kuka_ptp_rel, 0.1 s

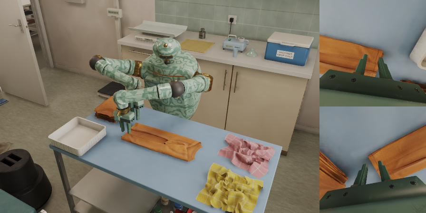R joints 134 27 -107 122 -103 84 -99, 447 -66 65, 11 6 -99, 23 97 9, 31. L joints 125 -5 -109 60 -97 102 28, 591 -37 70, 0 5 -100, 0 -100 -5, 31. Torso joints 164. Base. Camera 1611 738 1001, -75 -41 -52, -47 88 -2

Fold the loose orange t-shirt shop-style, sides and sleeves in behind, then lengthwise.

R: PTP_REL {A1 -0.25, A2 -0.07, A3 -0.25, A4 0.31, A5 -0.55, A6 -0.68, A7 -1.74}
L: PTP_REL {A1 -0.53, A2 -1.18, A3 -0.36, A4 -1.59, A5 -0.11, A6 0.17, A7 -0.27}
